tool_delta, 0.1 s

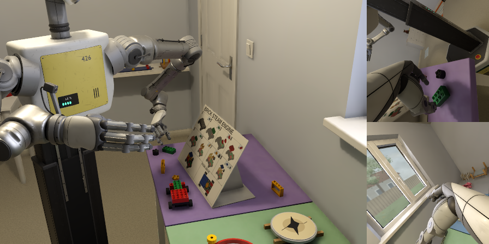R -115 324 721, 85 25 47, 52 -17 -84, 104, tips 9 -10 133, 25 112 135, 7 113 135, -11 113 131. L -125 816 1658, 45 84 -31, 50 5 86, 31, tips 13 -18 134, 16 -84 136, 7 -47 80, -11 -44 71. Base. Camera 879, -1 40 92, 100 4 0

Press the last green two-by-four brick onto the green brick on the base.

R500500500500500500500 L501500512500500500495t501495500i500504500m500500500r500500500 B500500500
